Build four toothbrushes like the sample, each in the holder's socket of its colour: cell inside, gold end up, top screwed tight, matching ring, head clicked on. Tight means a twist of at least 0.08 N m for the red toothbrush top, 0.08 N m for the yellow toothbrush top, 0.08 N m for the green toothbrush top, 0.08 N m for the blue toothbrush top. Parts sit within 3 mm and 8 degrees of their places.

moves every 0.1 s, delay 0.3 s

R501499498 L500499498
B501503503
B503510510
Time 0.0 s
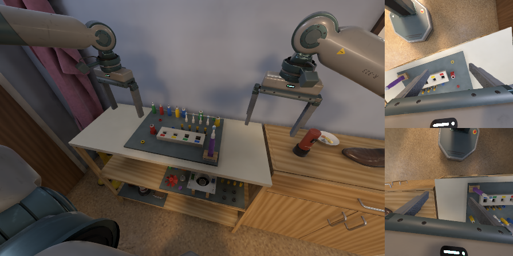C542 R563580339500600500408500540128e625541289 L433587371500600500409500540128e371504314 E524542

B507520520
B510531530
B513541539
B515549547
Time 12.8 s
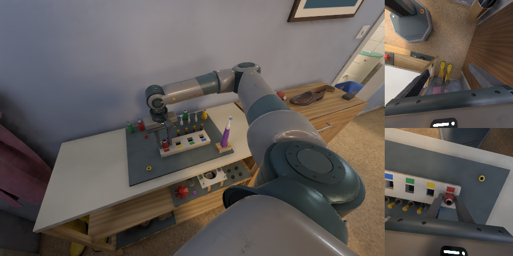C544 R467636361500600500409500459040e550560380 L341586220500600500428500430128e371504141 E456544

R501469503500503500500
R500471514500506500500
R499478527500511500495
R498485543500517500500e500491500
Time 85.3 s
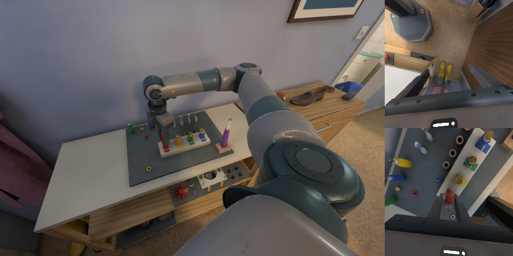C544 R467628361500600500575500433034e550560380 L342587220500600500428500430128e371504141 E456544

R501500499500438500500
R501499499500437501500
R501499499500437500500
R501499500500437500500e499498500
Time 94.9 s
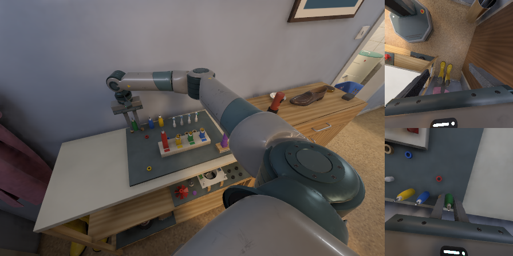C544 R429634388499600501410500457025e517562378 L342586219500600500428500430128e372503141 E456544

R566483484499472499500
R566483484499472499500
R566483484499472499500
R566484484499472499500e560488494
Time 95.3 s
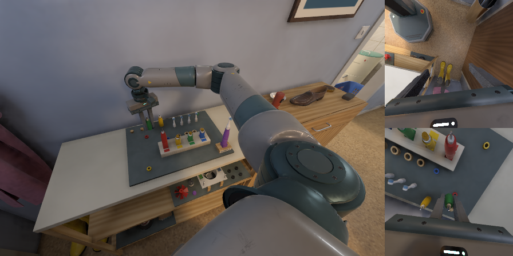C544 R450628383499600501425500433025e539559380 L342586219500600500428500430128e372503141 E456544

R566485484499475499500
R565486484499478499500
R561487485499483500500
R555489487499487500500
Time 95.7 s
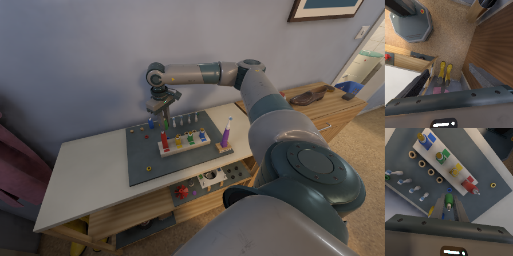C544 R472622378500600501451500413025e560555379 L342586219500600500428500430128e372503141 E456544

R542495490500492499500
R528500493500495499500
R514503496
R506503499
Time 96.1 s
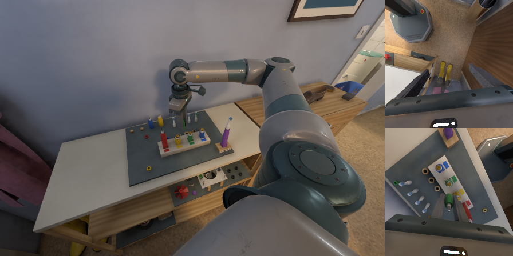C544 R492618373499600500469500405025e579553373 L341586220500600500428500430128e371503141 E456544

R502503500
R501503500
hold
hold
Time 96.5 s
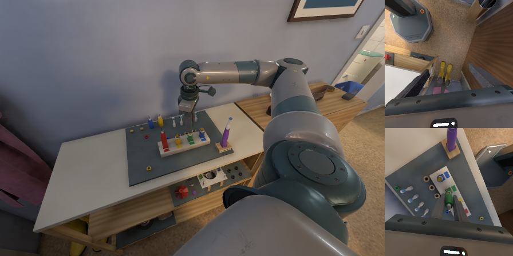C544 R497619372500600500472500404025e582554372 L341586220500600500428500430128e371503141 E456544

R500500499
hold
hold
hold
R501502499
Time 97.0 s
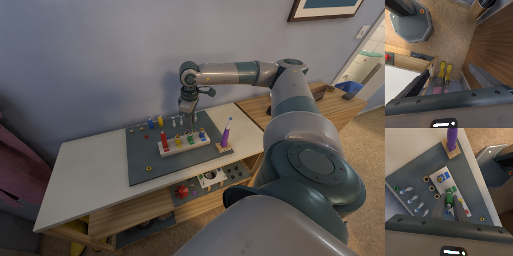C544 R497620372500600500472500404025e582554372 L341586220500600500428500430128e371503141 E456544

R502506499
R502509499
R501510499
R500509499
R500506499
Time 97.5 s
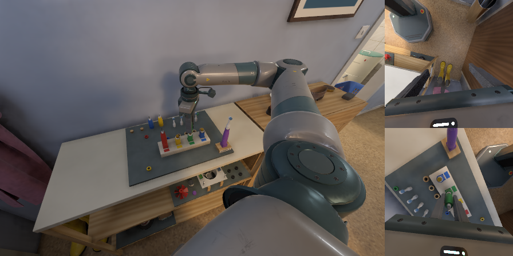C544 R497621372500600500472500404025e582555372 L341586220500600500428500430128e371503141 E456544

R501505500
R501504500
R501504500
R501503499
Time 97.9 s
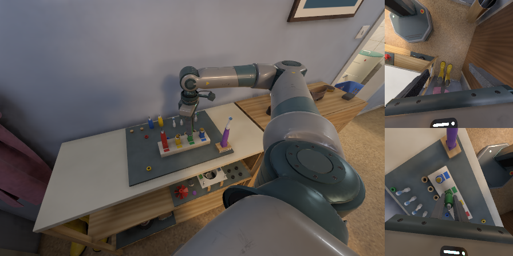C544 R497625372500600500472500404025e582556372 L341586220500600500428500430128e371503141 E456544

hold
hold
R501501499500514500500
R501500499500530500500
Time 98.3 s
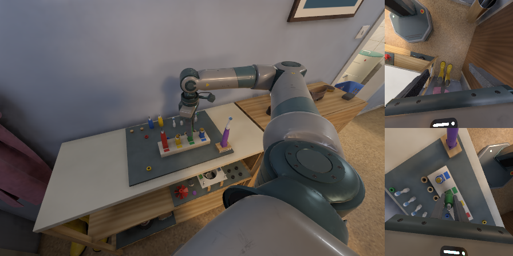C544 R497626372500600500472500404025e582556372 L341586220500600500428500430128e371503141 E456544

R500500499500549500500e499500501
R500500499500560500500
R500500499500567500500
R501500499500570500500e499499501
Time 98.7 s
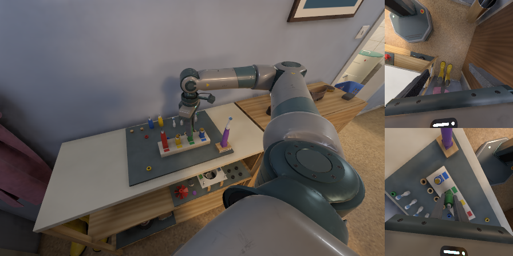C544 R497626372500600500453500411025e582556372 L341586220500600500428500430128e371503141 E456544

R501500499500570501500
R501500499500570501500
R501500499500570501500
R501500499499570500500
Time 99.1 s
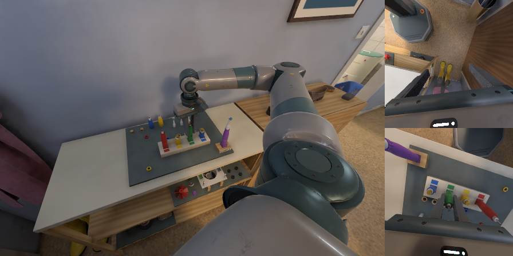C544 R497626372500600500404500470025e582556372 L341586220500600500428500430128e371503141 E456544

R500500499499570500500e499501501
R500500499499570500500
R501500499500570500500
R501500499500570500500e498499501
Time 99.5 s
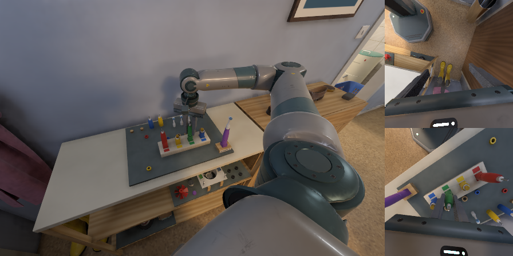C544 R497626372500600500414500551025e582557372 L341586220500600500428500430128e371503141 E456544

R501500499500570501500
R501500499500570501500
R501500499500570501500
R501500500499570500500
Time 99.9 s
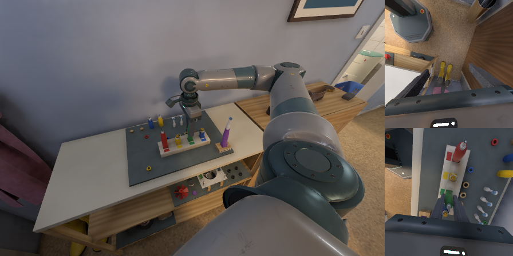C544 R497626372500600500479500598025e582556372 L341586220500600500428500430128e371503141 E456544

R501500500499570500500
R501500499499570500500e498499501
R501500499500570500500
R501500499500570500500
